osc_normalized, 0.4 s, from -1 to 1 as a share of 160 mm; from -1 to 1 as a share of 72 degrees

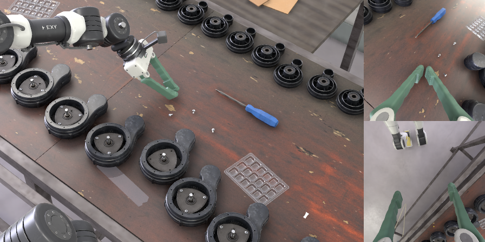R 425 86 195, 0 0 -100, 0 100 0, 124. L 647 775 25, 61 -20 -76, -28 -96 3, 6. Camera 503 -343 1241, 10 64 -77, 99 -12 3

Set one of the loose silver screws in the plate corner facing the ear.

[0.001, -0.002, 0.000, 0.000, 0.000, 0.000, -1.00, -0.006, -0.121, 0.009, -0.001, 0.045, 0.176, 0.75]
